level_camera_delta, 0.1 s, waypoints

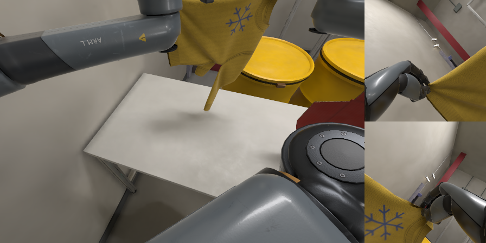R 241 135 581, -12 74 66, -13 -67 73, 0, tips 16 43 121, 24 58 125, 6 58 125, -13 52 121. L -45 141 526, -8 74 66, 9 67 -74, 0, tips 19 -44 121, 25 -60 125, 6 -58 125, -13 -53 121. Base. Head -29 53. Camera 660, 0 80 61, 100 0 0

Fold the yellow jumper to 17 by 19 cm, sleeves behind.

R494500502500500500500t505522489i498483493m500491495r500501500 L495499499500500500500t502479488i498520492m500509496r500499500 B500500489 E502500
